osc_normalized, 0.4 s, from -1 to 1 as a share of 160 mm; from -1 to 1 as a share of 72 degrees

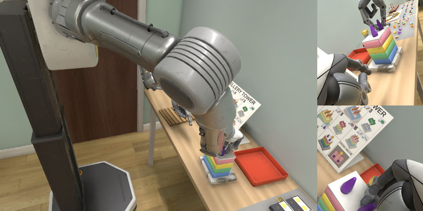R 530 -416 961, 0 0 -100, 96 27 0, 10, tips 16 35 134, 25 60 135, 6 61 134, -11 46 60. L 474 -141 909, -2 -25 -97, -59 78 -19, 0, tips 27 -85 102, 31 -119 131, 5 -44 71, -11 -41 63. Base. Camera 82 -842 1550, 30 76 -58, 94 -33 6

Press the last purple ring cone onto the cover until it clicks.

[0.002, -0.002, 0.075, 0.000, 0.000, 0.000, 1.00, 0.000, -0.026, 0.012, 0.004, 0.008, 0.002, 0.000, 0.007, 0.001, 0.000, 0.000, 0.000, 0.001, -0.003, -0.001, 0.000, 0.000, 0.000, 1.00, 0.000, 0.000, 0.000, 0.000, 0.000, 0.000, 0.000, 0.000, 0.000, 0.000, 0.000, 0.000, 0.000, 0.000, 0.000]
